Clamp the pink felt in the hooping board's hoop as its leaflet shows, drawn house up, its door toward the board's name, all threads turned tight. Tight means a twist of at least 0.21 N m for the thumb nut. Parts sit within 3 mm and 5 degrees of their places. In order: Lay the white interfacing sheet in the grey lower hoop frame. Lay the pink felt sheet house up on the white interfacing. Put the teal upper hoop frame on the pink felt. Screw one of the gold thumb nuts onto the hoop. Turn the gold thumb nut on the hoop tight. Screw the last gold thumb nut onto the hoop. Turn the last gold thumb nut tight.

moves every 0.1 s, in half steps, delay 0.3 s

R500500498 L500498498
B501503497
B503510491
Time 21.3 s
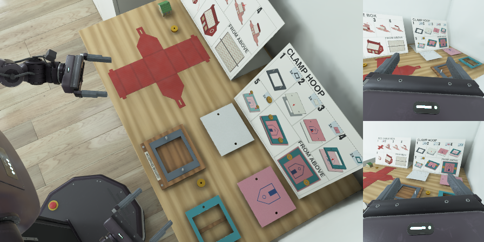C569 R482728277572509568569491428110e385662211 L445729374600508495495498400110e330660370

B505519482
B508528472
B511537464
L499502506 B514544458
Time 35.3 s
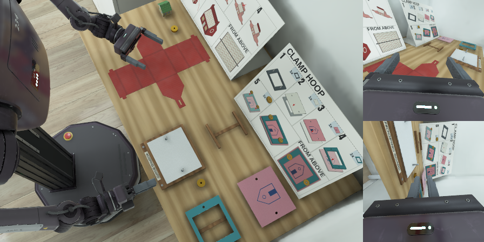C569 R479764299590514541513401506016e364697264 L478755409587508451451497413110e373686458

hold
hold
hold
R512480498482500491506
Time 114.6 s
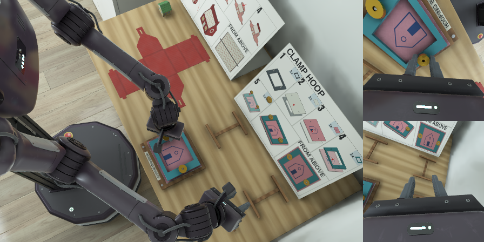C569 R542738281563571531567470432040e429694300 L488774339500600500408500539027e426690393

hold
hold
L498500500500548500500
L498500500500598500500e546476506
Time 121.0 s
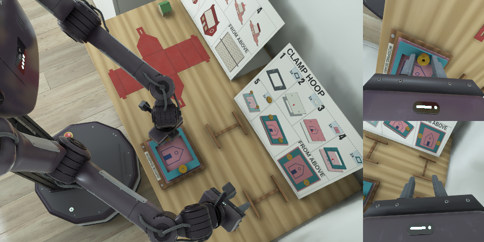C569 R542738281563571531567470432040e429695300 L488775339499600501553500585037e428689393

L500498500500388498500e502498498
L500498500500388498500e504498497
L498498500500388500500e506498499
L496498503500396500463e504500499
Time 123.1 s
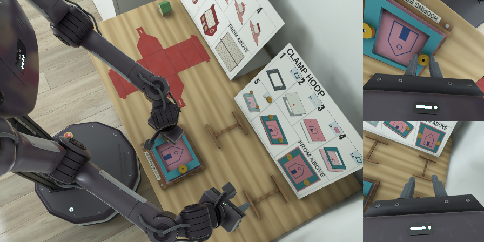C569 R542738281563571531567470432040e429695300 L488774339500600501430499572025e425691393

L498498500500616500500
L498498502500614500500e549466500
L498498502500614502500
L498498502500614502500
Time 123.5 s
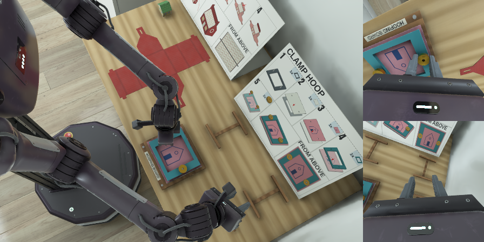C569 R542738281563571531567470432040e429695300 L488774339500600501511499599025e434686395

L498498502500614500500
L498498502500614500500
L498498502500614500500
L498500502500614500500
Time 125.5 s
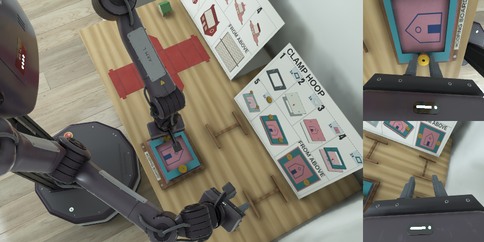C569 R542738281563571531567470432040e429695300 L488775339500600500400500491025e458660390

L498500502500606500512
L498500502500566500500
hold
hold
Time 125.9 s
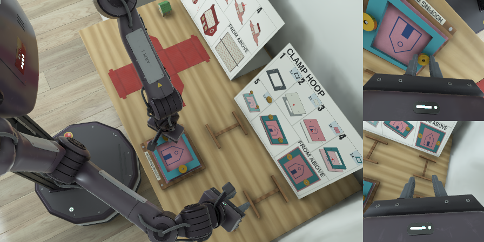C569 R542738281563571531567470432040e429694300 L488775339500600500428500569025e460655387

hold
hold
L496496499500492500500
L496496499500452500500
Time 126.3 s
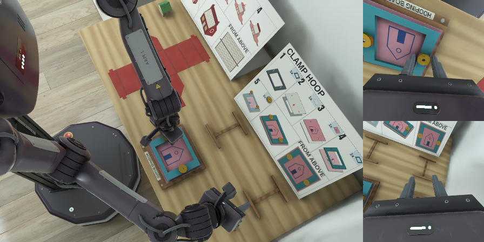C569 R542738281563571531567470432040e429695300 L489775339500600500435500576037e460654386

L496498503500408500500
L497500505500390500500
L498498502500388500500
L498498500500386498500
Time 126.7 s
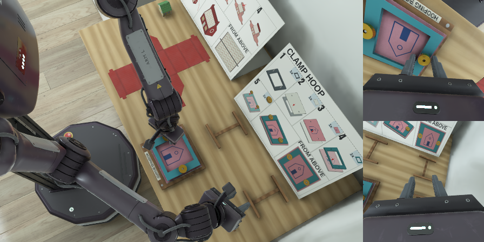C569 R542738281563571531567470432040e429694300 L488775339500600500418500557037e460655387

L496498501500386498500
L496500503500388500500
L498498502500388500500
L498498502500386500500
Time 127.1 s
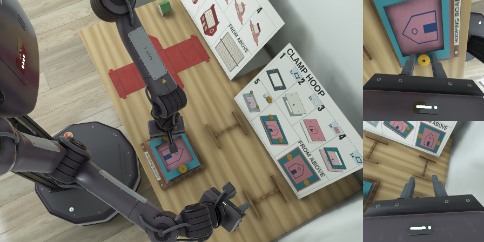C569 R542738281563571531567470432040e429694300 L488775339500600500407500463037e456663392

L496498501500386498500
L496498501500388498500
L498498502500388500500e476530502
L498500502500386500500
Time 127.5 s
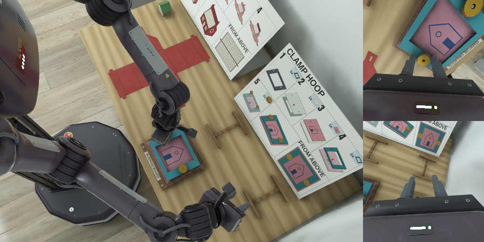C569 R542738281563571531567470432040e429694300 L488775339500600500469500405037e452669394

L496500503502386500500
L498498500502386498500
L498498500500388498500
L498498502500388498500
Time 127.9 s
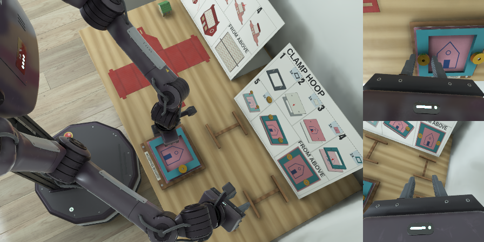C569 R542738281563571531567470432040e429695300 L488775339499600501553501415037e447676395

L496498503500386498500
L496498501500388498500
L498498500500388500500
L498498500500388500500
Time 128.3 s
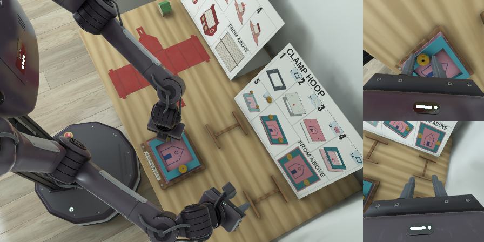C569 R542738281563571531567470432040e429695300 L488775339500600501599500486037e440682396

L498498500500388498500
L498498500500388498500
L498498502500386498500
L496500503500388498500
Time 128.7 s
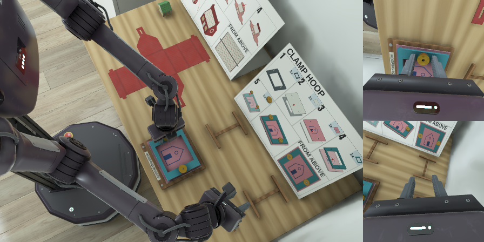C569 R542738281563571531567470432040e429695300 L488774339500600501575500566037e431688394

L496500503500388498500e486506492
L498498500500388498500e504498497
L500498502500388500500e508496499
L498498500500388500500e504498497
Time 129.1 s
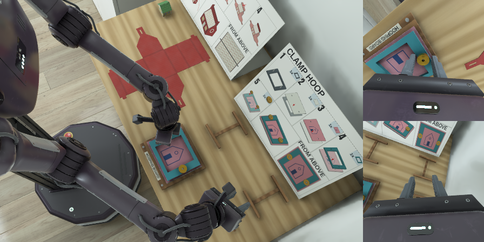C569 R542738281563571531567470432040e429695300 L488775339500600500497500600037e423691392

L498496500500394498463e504498497
L496498501500434498500
L498500502500478500500
L498498502
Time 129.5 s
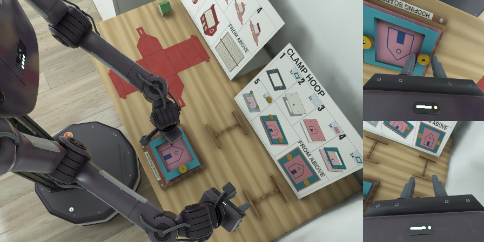C569 R542738281563571531567470432040e429694300 L488774339500600501423500564037e423691392

hold
hold
hold
hold
hold
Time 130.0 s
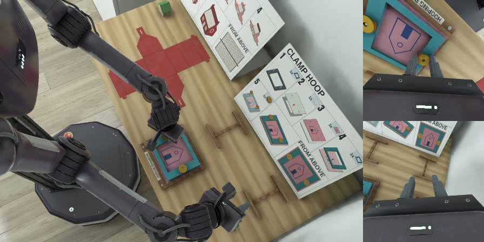C569 R542738281563571531567470432040e429694300 L488775339500600501417499556027e423691392

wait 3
L498496502500548500500
L498498502500598500500e543482513
L498498502500614500500
L498498502500614500500
L498498502500614500500
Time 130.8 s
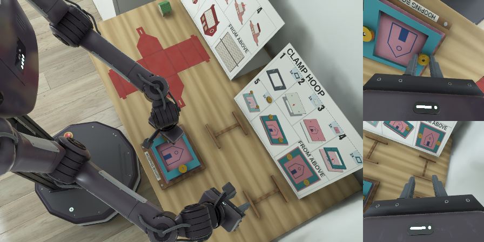C569 R542738281563571531567470432040e429694300 L488775339500600501443499582027e427690394

L498498502500614500500
L498498502500614502500
L498498502500614500500
L498498502500616500500
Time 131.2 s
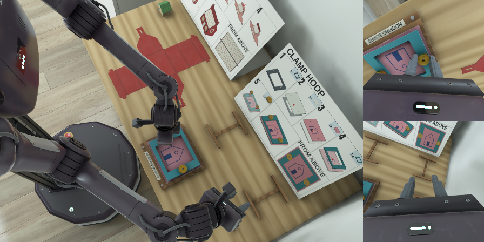C569 R542738281563571531567470432040e429695300 L488775339500600500527500596027e436684396

L498498502500616500500e540464495
L498498502500614500500
L498498502500614500500
L498498502500614500500
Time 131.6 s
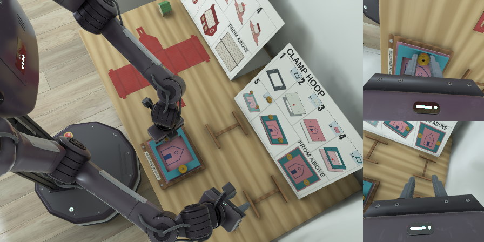C569 R542738281563571531567470432040e429695300 L488775339500600500586500550027e442680396

L498498502500614500500
L498498502500616498500
L498498502500616498500
L498498502500614500500
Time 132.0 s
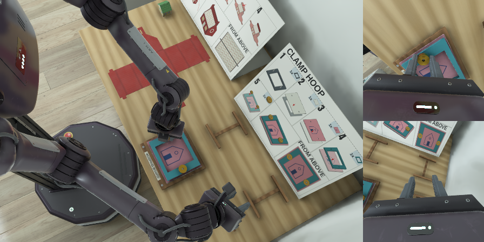C569 R542738281563571531567470432040e429695300 L488775339499600500590501456027e450672395

L498498502500614500500
L498498502500614498500
L498498502500614498500
L498498502500614500500
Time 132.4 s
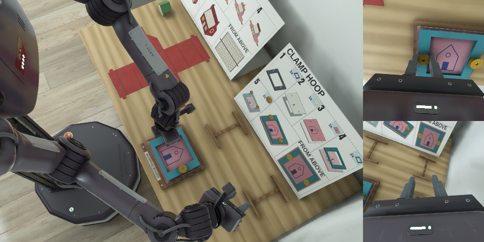C569 R542738281563571531567470432040e429695300 L488775339499600500522500403027e454666393

L498498502500614500500
L498498502500614500500e506486489
L498498502500614500500e501496496
L498498502500614500500e499500496
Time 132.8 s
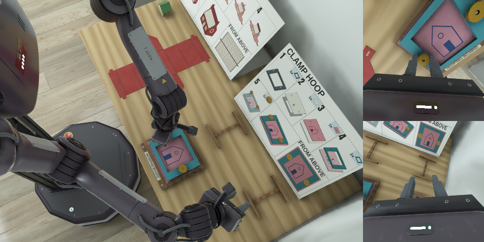C569 R542738281563571531567470432040e429695300 L488775339500600500439500421027e458660390

L498498502500614500500e497502496
L498498502500614500500e499498494
L498498502500614500500
L498498502500614500500e507480485
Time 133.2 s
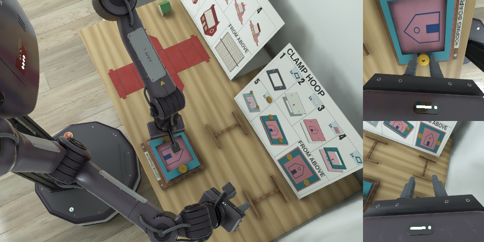C569 R542738281563571531567470432040e429695300 L488775339500600501400500496027e458660390

L498498502500606500510
L499498504500566500500
L499498504500522500500
hold
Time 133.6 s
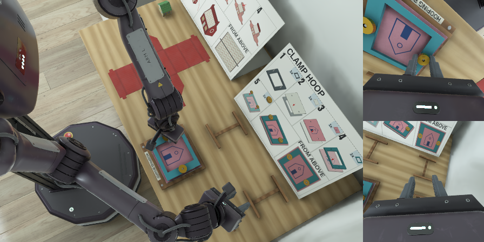C569 R542738281563571531567470432040e429695300 L488775339500600500431500573027e460656388

L496498499500492500500
L496498499500454500500
L496498501500410500500
L496498503500392500500
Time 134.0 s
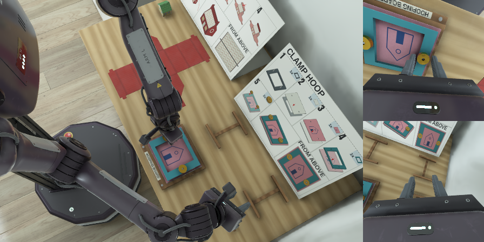C569 R542738281563571531567470432040e429695300 L489775339500600500437500578037e460655387

L497498505500390500500
L496498503500388500500
L498498502500388498500
L498498500500390498500
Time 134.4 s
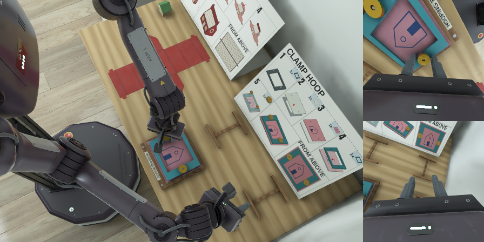C569 R542738281563571531567470432040e429695300 L488775339500600500401500513037e458661391

L496500503500390500500
L496500501500390500500
L498498502500390500500
L498498502500390500500
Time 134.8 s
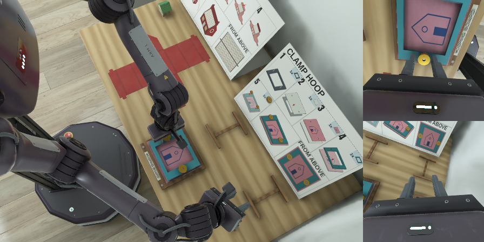C569 R542738281563571531567470432040e429695300 L488775339500600500425500434037e454667393

L498498502502390498500
L496498501502390498500
L496498501500390500500
L498498500498390500500
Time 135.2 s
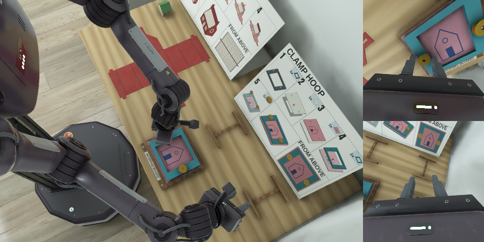C569 R542738281563571531567470432040e429695300 L488775339500600500490500401037e451671395

L498498502500390498500
L496498503500390498500
L498498500500390498500
L498498500500390500500e462528492
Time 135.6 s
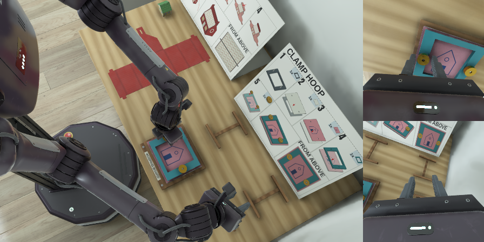C569 R542738281563571531567470432040e429695300 L488774339500600500576500435037e444678396

L498498500500390500500
L496500503500390500500
L498498500500390498500
L498498500500390498500
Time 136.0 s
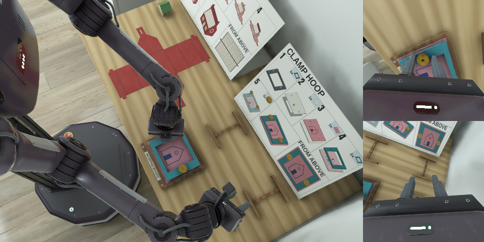C569 R542738281563571531567470432040e429694300 L488774339500600500599500514037e436685395

L498498500500390498500
L498498502500390500500
L496498503500390500500e480508489
L496500501502392498500e495502495
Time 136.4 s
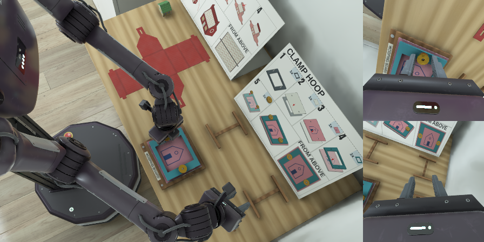C569 R542738281563571531567470432040e429694300 L488774339500600500554500584037e426690393

L500498502502390498500e504500497
L500498502500390498500e504500497
L498498502500390498500e504498499
L496498501500390500500e504498497
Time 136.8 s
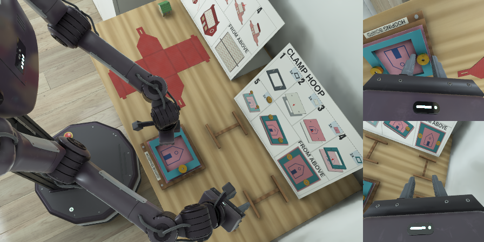C569 R542738281563571531567470432040e429695300 L488774339500600501473499596037e423691392

L498498500500396500463e506498497
L498498500500436498500
hold
L496498503498498500500
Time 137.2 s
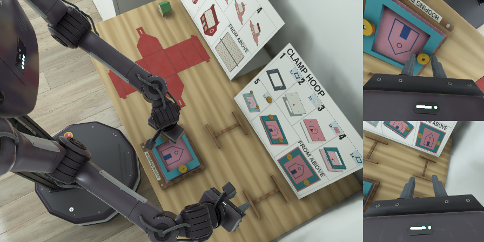C569 R542738281563571531567470432040e429695300 L488774339499600501411499545037e423692392

L498500502498500500500
hold
hold
hold
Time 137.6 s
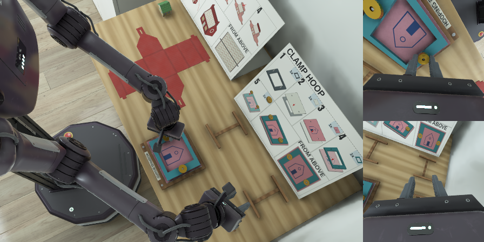C569 R542738281563571531567470432040e429695300 L488774339500600500407500536025e422692392

L498500500500546500500e525488506
L498500500500594500500
L498500502500608500500
L498500502500610500500
L498500502500610500500e550470508
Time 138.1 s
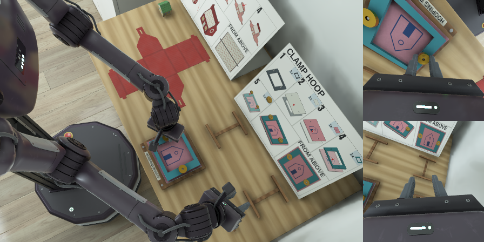C569 R542738281563571531567470432040e429695300 L488774339500600501418500558025e424691393

L498500502500610500500
L498500502500610500500
L496500503500608500500
L496500503500610500500
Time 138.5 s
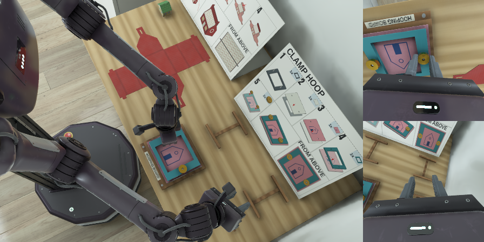C569 R542738281563571531567470432040e429694300 L488774339500600500499500600025e436684396

L496500503500610502500
L497500505500608502500
L499500504500608500500
L499500504500608500500
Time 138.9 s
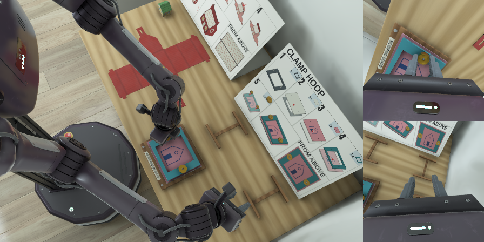C569 R542738281563571531567470432040e429694300 L488774339500600500574500567025e443679396

L499500504502608500500
L499500504502610500500
L499500504500608500500
L499500504500608500500e524470486
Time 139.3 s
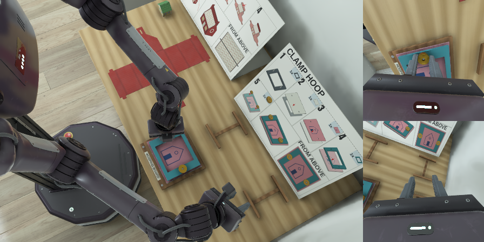C569 R542738281563571531566470432040e429694300 L488774339500600500600500490025e449673395

L499500504502608500500
L501500504502610500500
L501500504500610500500
L500500502500608500500
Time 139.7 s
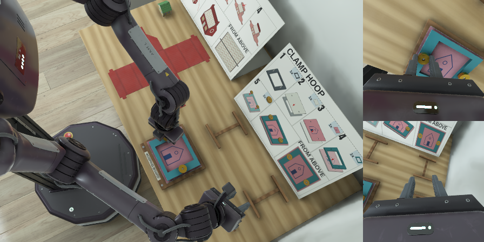C569 R542738281563571531567470432040e429694300 L488774339500600500559500420025e453667393

L500500502500608498500
L500500502500610498500
L500500502500610498500e508484486
L500500502500608500500e499496494
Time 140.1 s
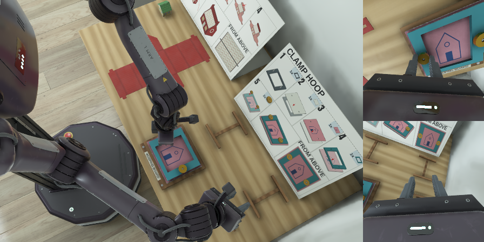C569 R542738281563571531567470432040e429694300 L488774339499600500479500402025e457662391

L500500502500608500500e497502494
L500500502500610500500e497502494
L498500502500610500500e499500496
L498500502498610500500e501498496
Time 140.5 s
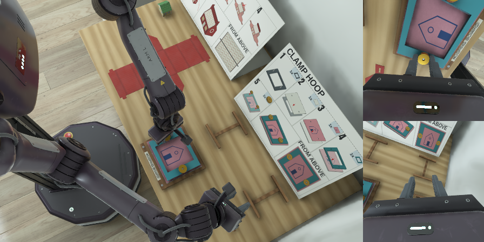C569 R542738281563571531567470432040e429695300 L488774339500600501419500441025e458660390

L498500502498604500500e501500494
L498500500500566500500
hold
hold
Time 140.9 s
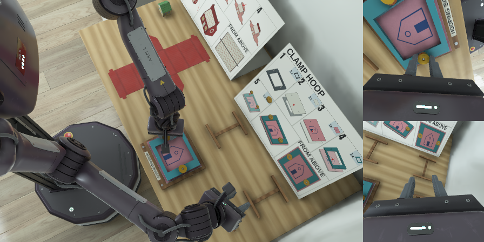C569 R542738281563571531567470432040e429695300 L488775340500600500404500528027e458659390

hold
L496500499500502500513
hold
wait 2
L497498496
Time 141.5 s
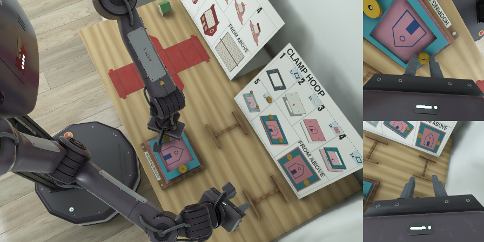C569 R542738281563571531567470432040e429695300 L488775340500600501407499537027e458659389

hold
L496490501
L496478501
L498466502500500498500
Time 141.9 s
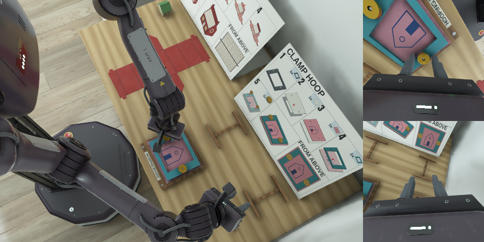C569 R542738281563571531567470432040e429695300 L488775339500600501407499538040e458659389

L497460505499502496500
L489448516502506489500e512482549
L476430535510516476500e514476571
L468424552514524463500e516462570
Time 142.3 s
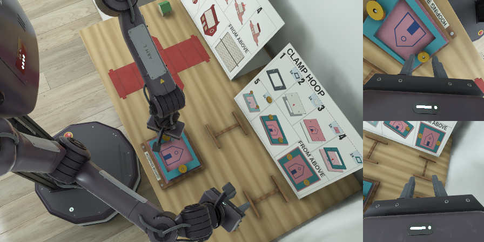C569 R542738281563571531567470432040e429695300 L488770339501600501407500538040e461655393

L462434563515528455500e512460559
L457446566514530451500
L455454567514532449500
L460460560510530450500
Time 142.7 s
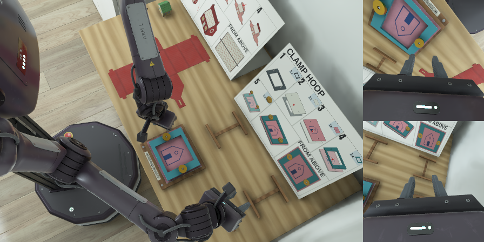C569 R542738281563571531567470432040e429695300 L483755348522597506415516551040e464648409

L464468551505526457500
L472478537503518469500
L487490518502508486500
hold
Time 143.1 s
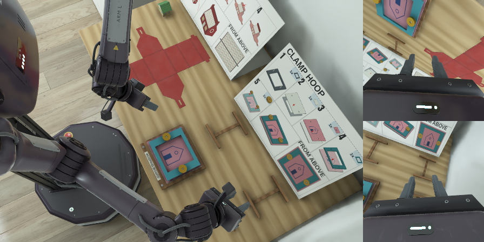C569 R542738281563571531567470432040e429695300 L474745361558582504440539570040e465643414

hold
hold
hold
hold
